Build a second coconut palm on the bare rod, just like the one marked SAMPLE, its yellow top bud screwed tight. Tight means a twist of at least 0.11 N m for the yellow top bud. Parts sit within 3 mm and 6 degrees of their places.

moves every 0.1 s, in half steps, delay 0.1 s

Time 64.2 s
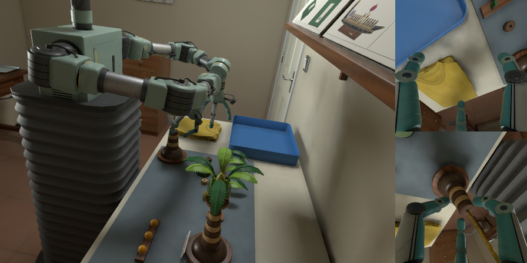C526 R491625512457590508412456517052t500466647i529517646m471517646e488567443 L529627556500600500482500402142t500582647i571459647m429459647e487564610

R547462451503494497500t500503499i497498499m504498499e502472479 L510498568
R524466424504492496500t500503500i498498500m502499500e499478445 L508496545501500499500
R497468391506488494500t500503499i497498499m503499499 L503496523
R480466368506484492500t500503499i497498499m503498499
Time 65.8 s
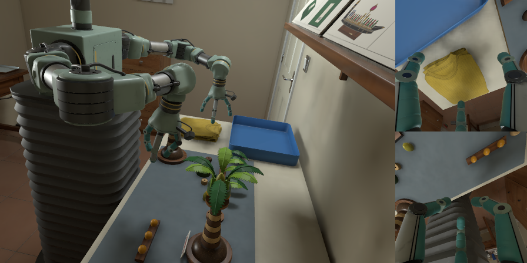C526 R475608429481598504410484460045t500470647i527515647m474515646e449545371 L532628567500600500482500402142t500582647i571459647m429459647e481563617

R434506366502458482500
R444520365500458483500
R459540367499460484500
R478558371497464486500
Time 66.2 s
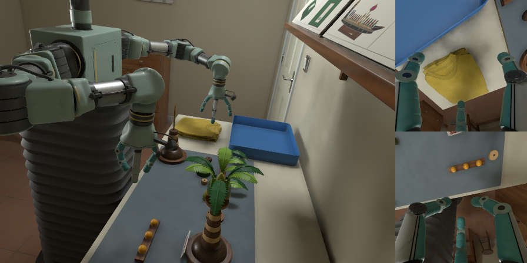C526 R465610405492600502422495438045t500470647i527515647m474515646e420546357 L531627567500600500482500402142t500582647i571459647m429459647e481563617

R502578381497472489500
R520592394497478491500
R538604410497486494500
R549608427
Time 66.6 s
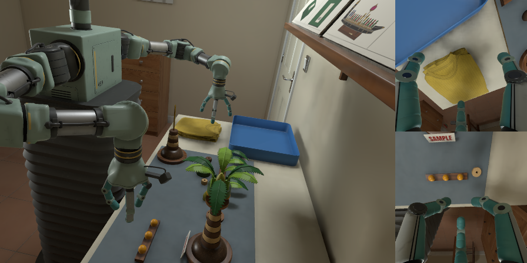C526 R466624384498600501433500426045t500470647i527515647m473515646e404552354 L531627567500600500482500402142t500582647i571459647m429459647e481563617

R553600443497496497500
R549586458
R537562472
R524540485
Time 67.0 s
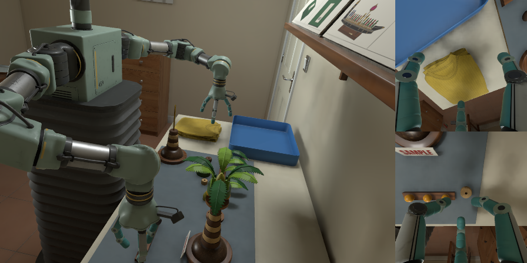C526 R474642373499600500435499424045t500469647i527515647m473515646e410557355 L532628567500600500482500402142t500582647i571459647m429459647e481563617

R510518493
hold
hold
hold
hold
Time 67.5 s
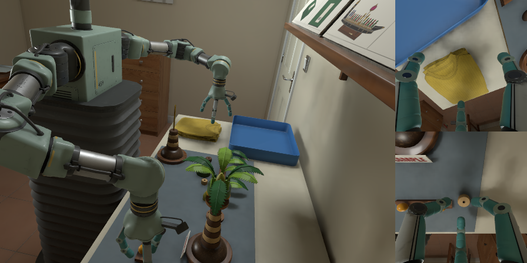C526 R477646372500600500435500424045t500469647i527515647m473515646e414559356 L532627567500600500482500402142t500582647i571459647m429459647e481563617

R500498503
R501498504 L499500501
hold
R500496503
hold
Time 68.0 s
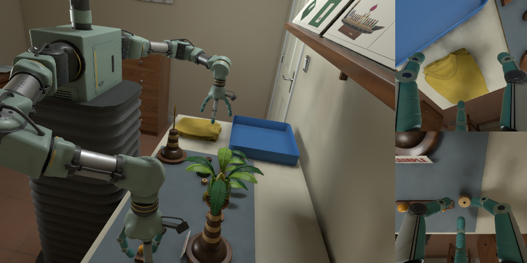C526 R477646372500600500435500424045t500469647i527515647m473515646e414559356 L532628567500600500482500402142t500582647i571459647m429459647e481563617

hold
R497522503
R497544506501498499500
R497556506
R499546504t500504500i496498500m503498500e523514506
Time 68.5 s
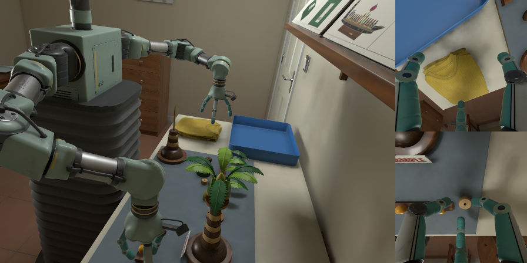C526 R477649372500600500435500424045t500469647i527515647m473515646e415560356 L532628567500600500482500402142t500582647i571459647m429459647e481563617

R497528500t500511500i491495500m509495500
R497512500499500499500t500503499i495497499m504498499
Rt500502500i498499500m502499500
Rt500501500i498499500m501500500
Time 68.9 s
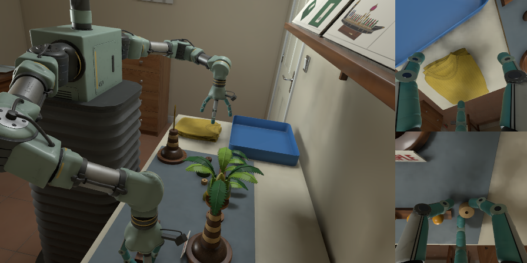C526 R477656373500600500436500424033t500477646i522512647m478512647e417562357 L532628567500600500482500402142t500582647i571459647m429459647e481563617

Rt500505499i495497498m505498499
hold
Ri495498498
Rt500501500
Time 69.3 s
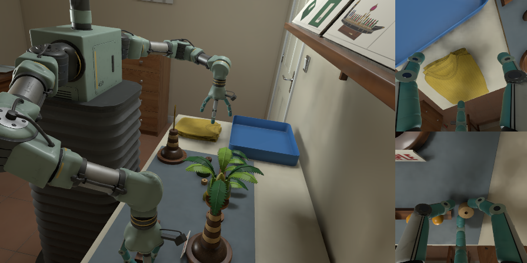C526 R477656373500600500435500424030t500479646i521510646m478511646e417562357 L532628567500600500482500402142t500582647i571459647m429459647e481563617

hold
hold
hold
hold
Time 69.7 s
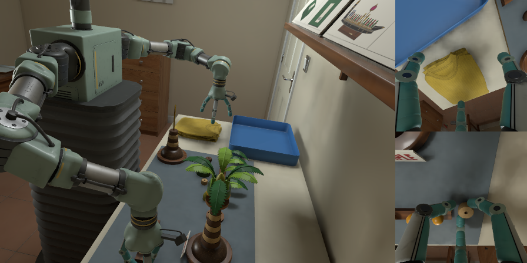C526 R477656373500600500436500424029t500480645i521510646m478511646e417562357 L532628567500600500482500402142t500582647i571459647m429459647e481563617

hold
hold
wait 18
R497474503
R496448504500504500500
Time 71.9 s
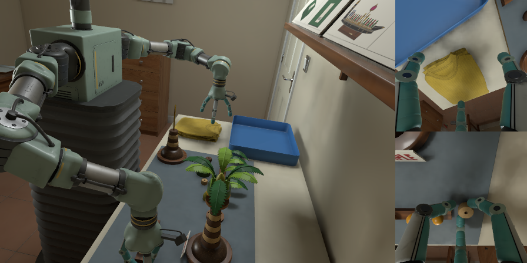C526 R477656373500600500436500424029t500480645i521510646m478511646e417562357 L532628567500600500482500402142t500582647i571459647m429459647e481563617

R486414517500516500500
R474394531500532500500
R468380551500542500500
R468376565500548500500
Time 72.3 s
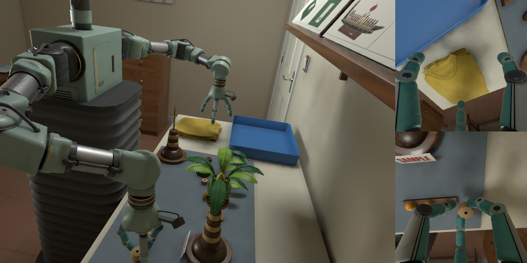C526 R474641376501600500427500432029t500480645i521510646m478511646e412558355 L532628567500600500482500402142t500582647i571459647m429459647e481563617

R472378580501548501500
R478386592500546503500
R485396604500542503500
R493408616500540503500e568466512
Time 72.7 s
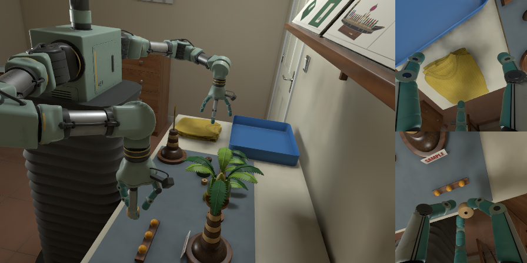C526 R470620390501600500410501455029t500480645i521510646m478511646e409553355 L532628567500600500482500402142t500582647i571459647m429459647e481563617

R500422626501536501500e590464521
R507434633500532500500e611462531
R511448640500526500500e630468544
R517458643501522501500e639472557
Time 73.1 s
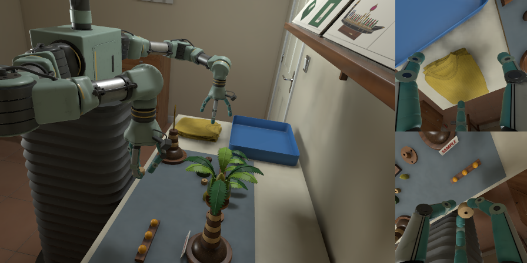C526 R470607412501600499403500476029t500480645i521510646m478511646e422546358 L532628567500600500482500402142t500582647i571459647m429459647e481563617

R519464643501522501500
R521468645501520501500
R521468645501520499500
R521468645503520500500
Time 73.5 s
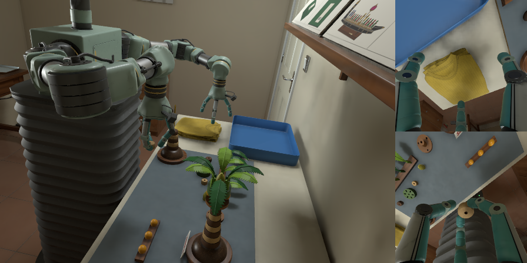C526 R474601438500600499401500488029t500480645i521510646m478511646e448542370 L532628567500600500482500402142t500582647i571459647m429459647e481563617

R519468643503520500500
R519468643503520500500
R521470642501520499500
R521472642500518500500
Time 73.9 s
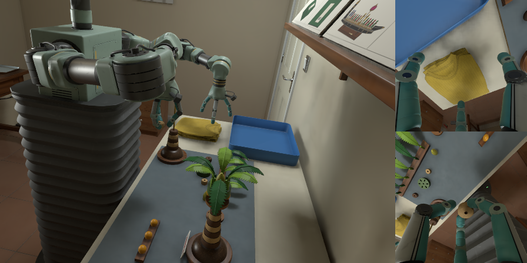C526 R478595464500600499400500501029t500480645i521510646m478511646e469539391 L532628568500600500482500402142t500582647i571459647m429459647e481563617

R521474642500518500500
R519476643501516499500
R518482642501516499500
R518486639501514499500
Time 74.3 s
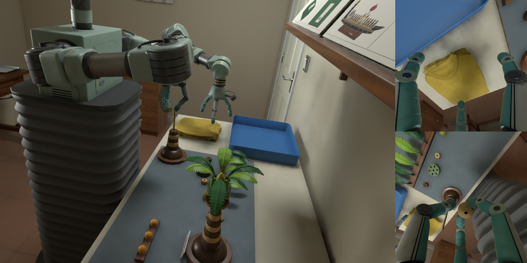C526 R482591490500600499401500511029t500480645i521510646m478511646e482536417 L532628568500600500482500402142t500582647i571459647m429459647e481563617

R514494623501510499500
R510500605501506499500
R506504575
R502506548
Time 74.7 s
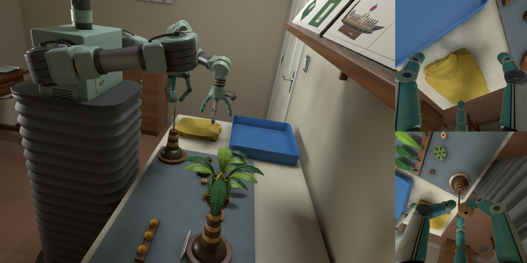C526 R485591511500600499402500517029t500480645i521510646m478511646e486535440 L532628568500600500482500402142t500582647i571459647m429459647e481563617

R500502523
hold
hold
hold
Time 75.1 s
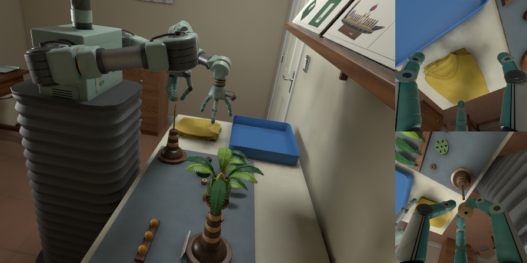C526 R485591516500600499402500517029t500480645i521510646m478511646e487535447 L532628568500600500482500402142t500582647i571459647m429459647e481563617

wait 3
R496498496
hold
hold
R497498497
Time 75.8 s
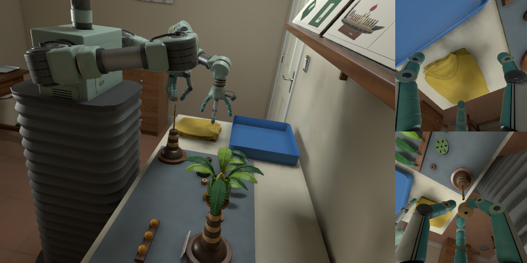C526 R485591516500600499402500517029t500480645i521510646m478511646e487535446 L532628568500600500482500402142t500582647i571459647m429459647e481563617

hold
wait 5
R503502489503500500500
R509506483504500501500
R510510482
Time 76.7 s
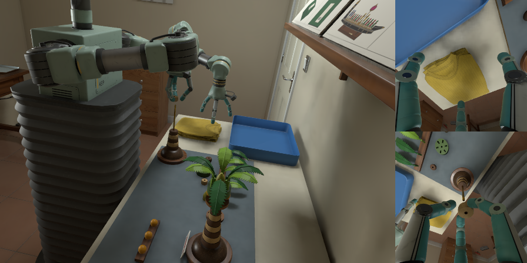C526 R486592515500600500402500518029t500480645i521510646m478511646e487536446 L532628568500600500482500402142t500582647i571459647m429459647e481563617

R506512486
R502510493
R497510497
R496510499
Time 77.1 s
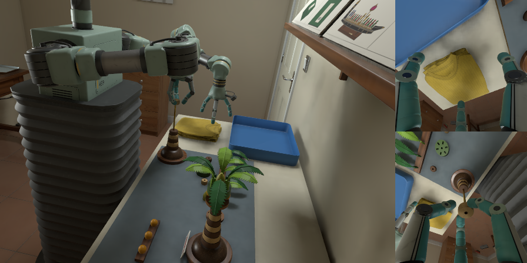C526 R488594513499600501402499518029t500480645i521510646m478511646e487538442 L532628567500600500482500402142t500582647i571459647m429459647e481563617

R496514499
R497522497501500501500
R499530499501500504500
R500534497503500511500
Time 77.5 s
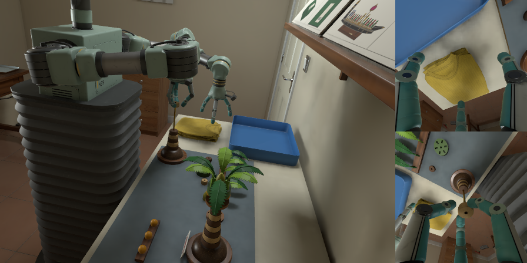C526 R487598513499600501402498517029t500480645i521510646m478511646e487540442 L532628568500600500482500402142t500582647i571459647m429459647e481563617

R500536497504500521500
R500536497505500526500
R501538499505500528500
R501538499505500528500
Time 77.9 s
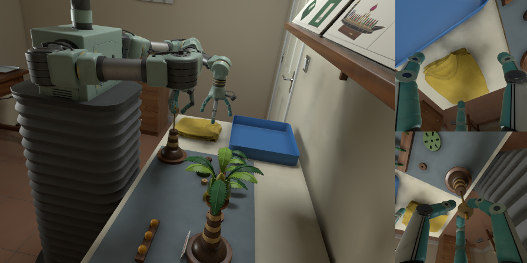C526 R488604513486599503403486517029t500480645i521510646m478511646e488547441 L532628568500600500482500402142t500582647i571459647m429459647e481563617

R500538497507500530500
R500538497507500530500
R500538497505500528500
R500536497505500526500
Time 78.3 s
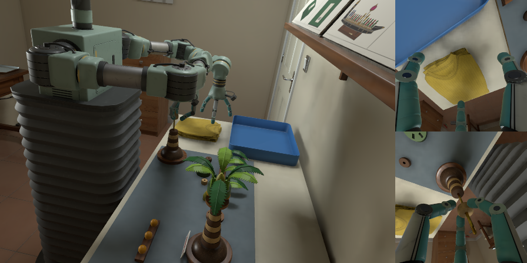C526 R488611513468595507407467516029t500480645i521510646m478511646e488555441 L532628568500600500482500402142t500582647i571459647m429459647e481563617

R499534499504500521500
R499542499
R497550497
R497546497
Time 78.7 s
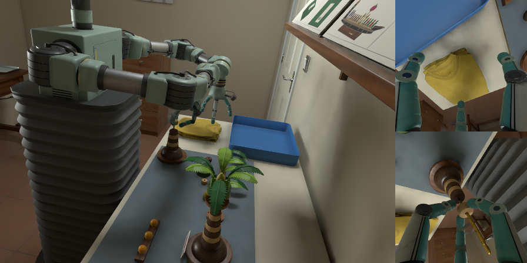C526 R488619513457590509411456516029t500480645i521510646m478511646e488562442 L532628568500600500482500402142t500582647i571459647m429459647e481563617

R497532497500500500500
R496516499t500497500i499501499m502500499
R496506499t500492501i503504500m498503500
Rt500489501i506505500m495505500
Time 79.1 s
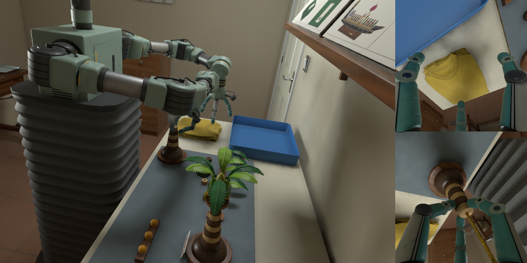C526 R488625513457590509412456516030t500479646i521510646m478511646e487566442 L532628568500600500482500402142t500582647i571459647m429459647e481563617

Ri506505501m495505500
Rm496503500
Rm498501500
hold
hold
